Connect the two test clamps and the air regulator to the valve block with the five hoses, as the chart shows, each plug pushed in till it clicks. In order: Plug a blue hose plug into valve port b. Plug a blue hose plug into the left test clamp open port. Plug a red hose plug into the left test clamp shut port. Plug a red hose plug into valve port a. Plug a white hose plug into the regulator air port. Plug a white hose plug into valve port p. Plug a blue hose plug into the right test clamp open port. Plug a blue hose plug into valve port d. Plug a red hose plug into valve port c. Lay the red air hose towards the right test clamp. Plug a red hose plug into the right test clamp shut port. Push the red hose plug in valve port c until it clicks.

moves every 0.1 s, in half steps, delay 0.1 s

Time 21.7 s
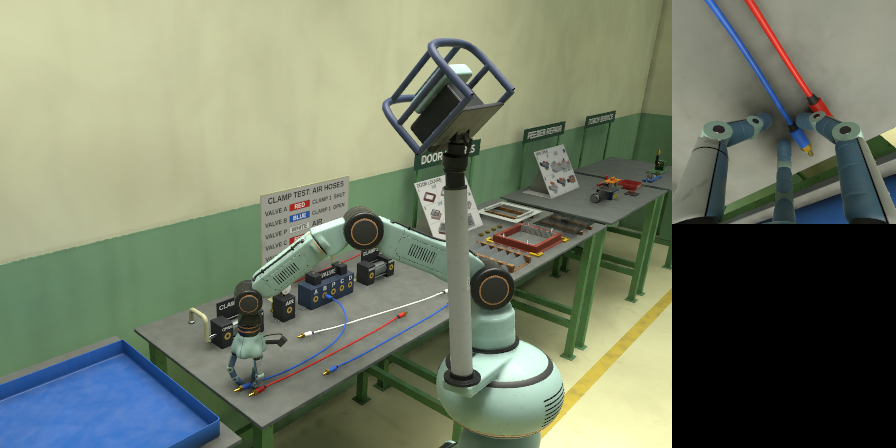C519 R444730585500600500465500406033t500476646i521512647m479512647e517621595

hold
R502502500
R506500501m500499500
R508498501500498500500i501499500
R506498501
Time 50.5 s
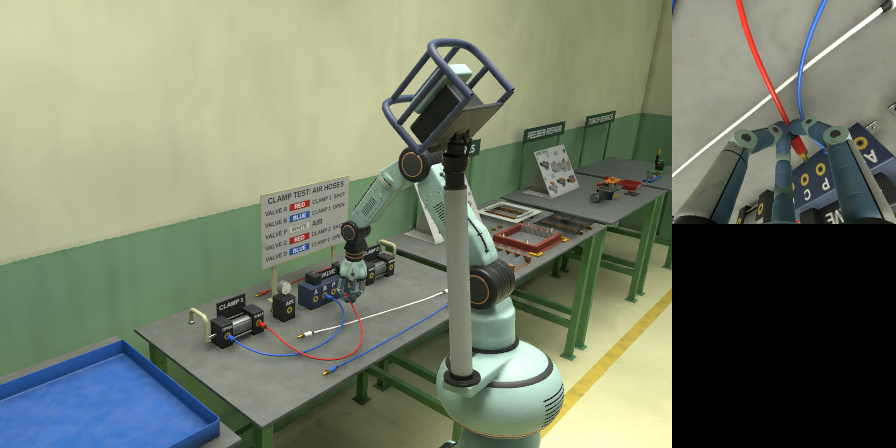C519 R513715681498600504414496551001t500497647i511509646m493503643e556589639

R444528512502462502500
R463524521502466502500
R482514516500478502500
hold
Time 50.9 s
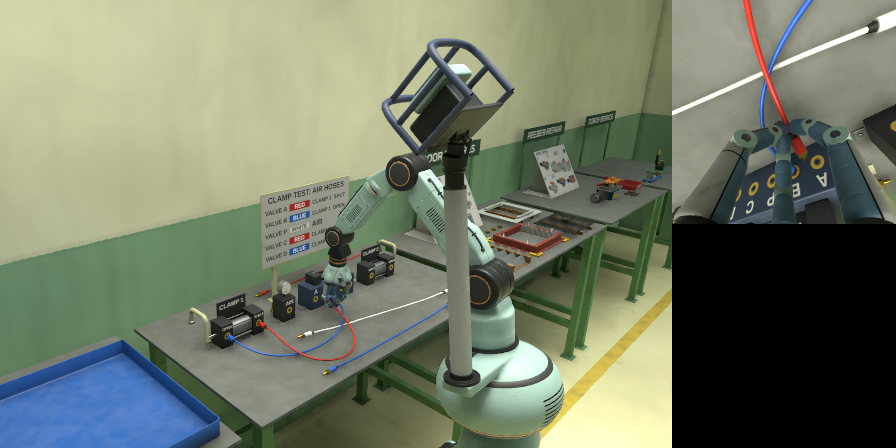C519 R502721683496600504404495526001t500497647i511510646m493503643e550595643

hold
hold
Rt500523484
hold
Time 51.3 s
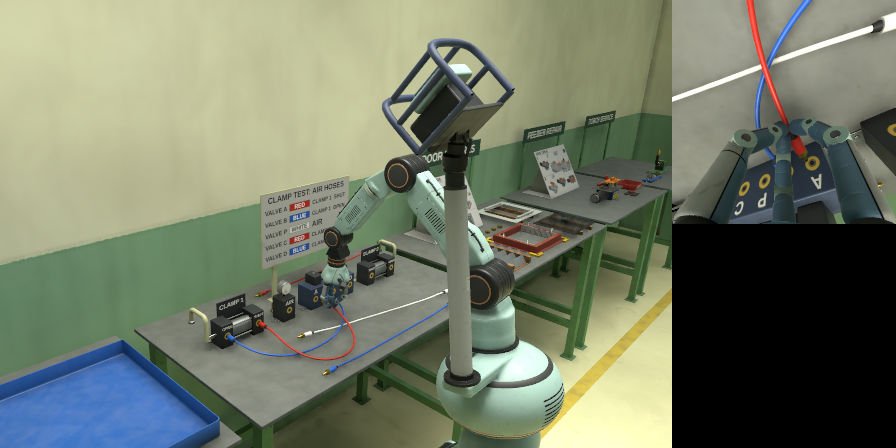C519 R502721684496600504403495525001t500497647i511510646m493503643e550595643

R497502504500498500500
R488506511500490500500
R486506514498490500500
R490504513
R493502509500498500500
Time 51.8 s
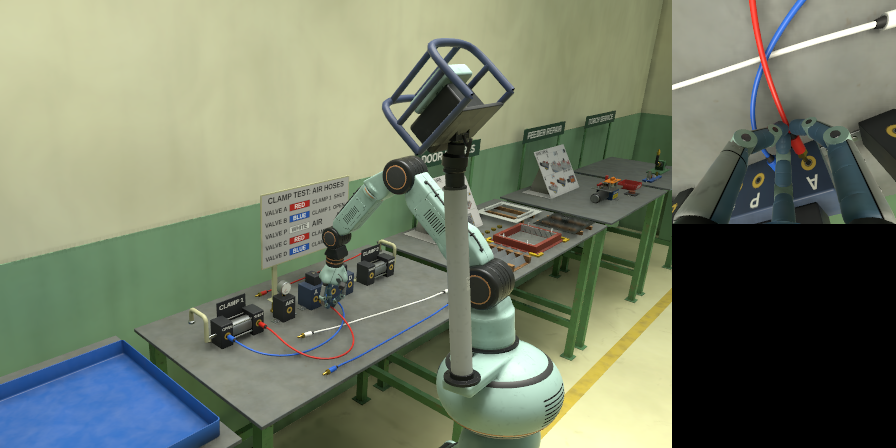C519 R499722686496600503402495520001t500497647i511510646m493503643e549598645

R495502507
R493502507
R491500509
R493498507
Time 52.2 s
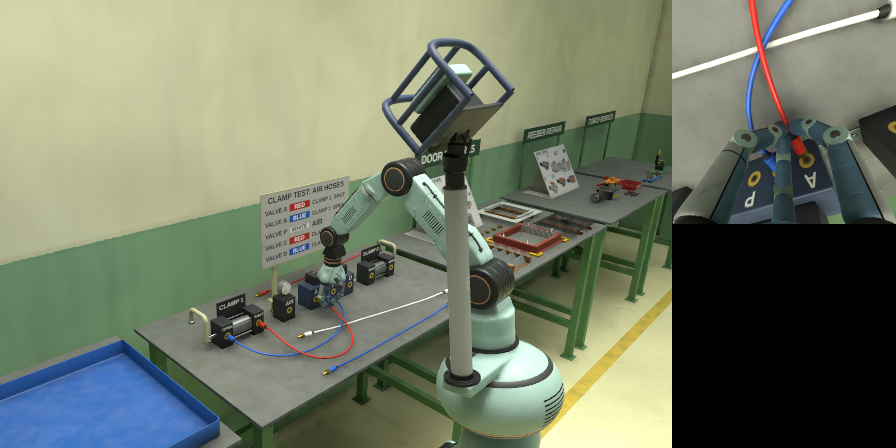C519 R498723688496600503402496519001t500497647i511509646m493503643e548599645

Rt500521486i476483482m520490486
Rt500523484i473481479m522488483
hold
hold
R495498507
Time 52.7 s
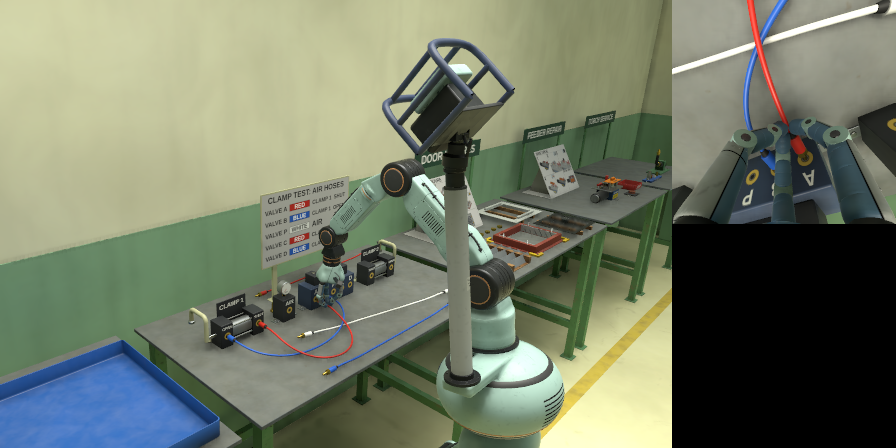C519 R498722688496600503402496519001t500497647i511509646m493503643e548599646

R490496511
R488496514
R488498513
R486498514t500524483m522489483
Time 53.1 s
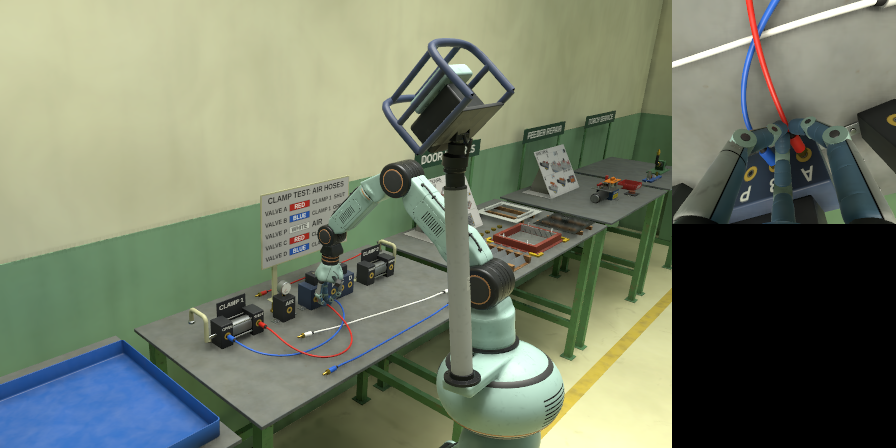C519 R496722689496600503402496519001t500496647i511508646m493502643e547600646

R484500516
R484500516
R484500514
R486498512
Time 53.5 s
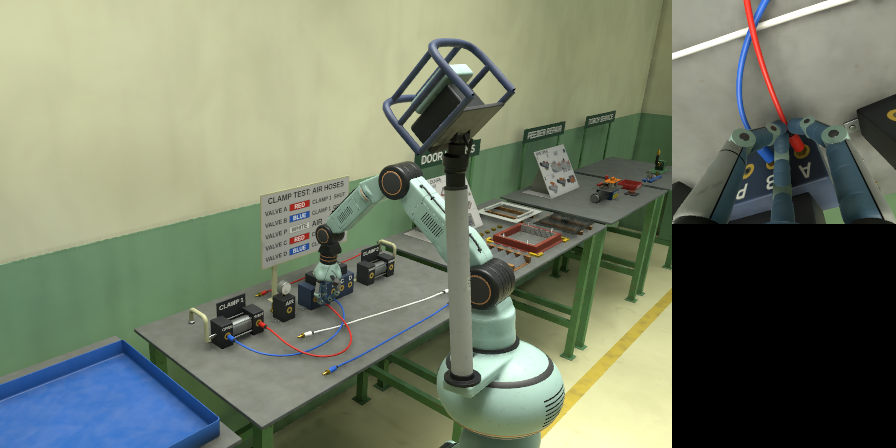C519 R495722691497600502402496519001t500495648i511507646m493500643e546602647

R488500511
R495500505
R502500500
R504500499
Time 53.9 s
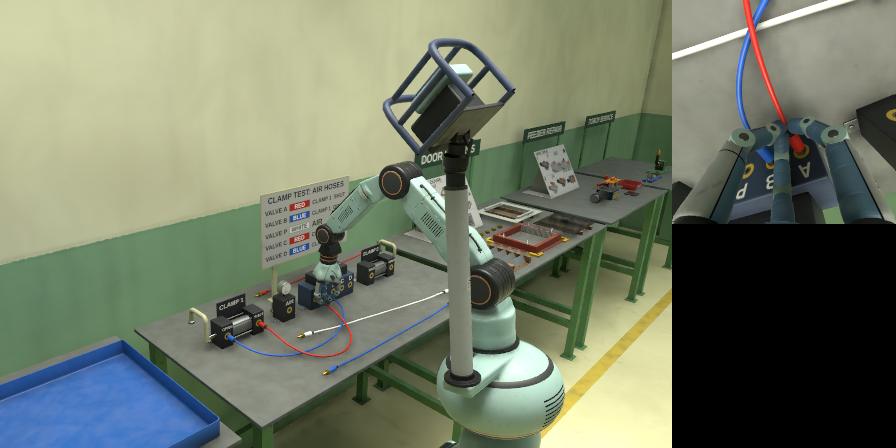C519 R495722690496600503402496519000t500495647i511507646m493501643e547601647

R506500497
R505500497
Rt500522486i476485482m519491487
R500500500t500513491i484489488m512495492
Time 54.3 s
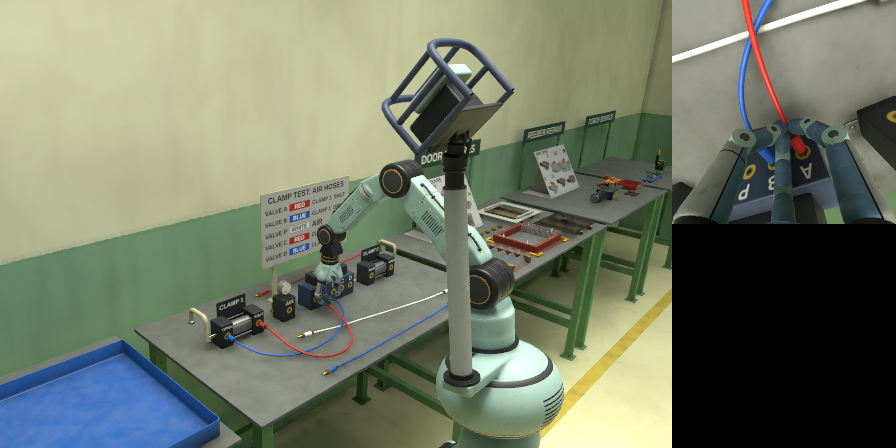C519 R496722690496600503402495519000t500496647i511508646m493502643e547600646

R500500502t500494497i498497496m497503499
Rt500487498i509503500m487509503
Rt500481500i511505501m486511504
Rt500480501i510505501m487510504
R498498500t500491502i505503501m491508503
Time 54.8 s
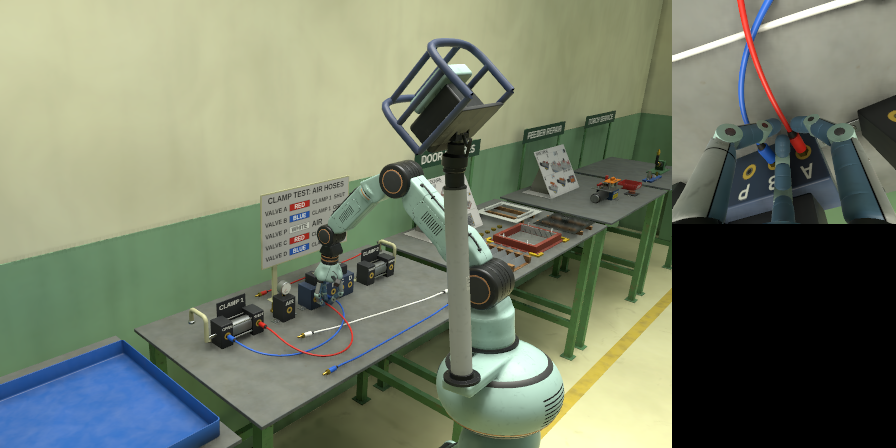C519 R496722690496600503402495519024t500480646i519511646m483508645e547600646

R498496502t500498501i501501500m493506502
R500484498500494498500m494506501
R503470490500488498500m495506501
R501466480500478500500t500501500i499499500
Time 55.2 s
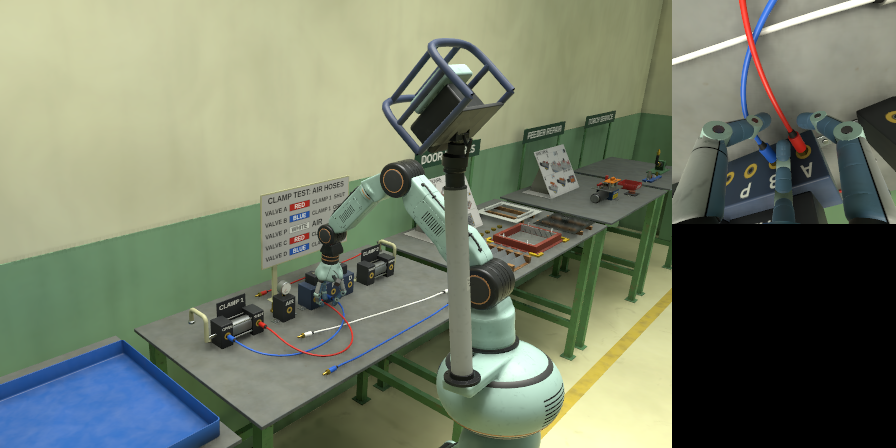C519 R496720689496600503401496516035t500475647i522513646m477514647e549598645

R498472471498468498500m501499500
R491476466498464498500m503497499
R487480462498462498500
R487484462500462498500
